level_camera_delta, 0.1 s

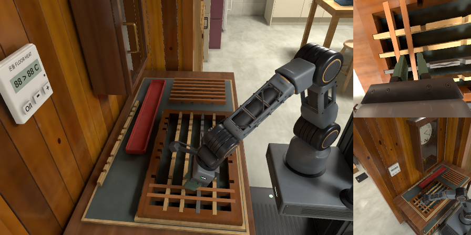R 23 636 510, -42 91 5, 11 0 99, 24. Camera 1488, -2 61 80, 100 3 0

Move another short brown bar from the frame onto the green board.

R499506500500500500500
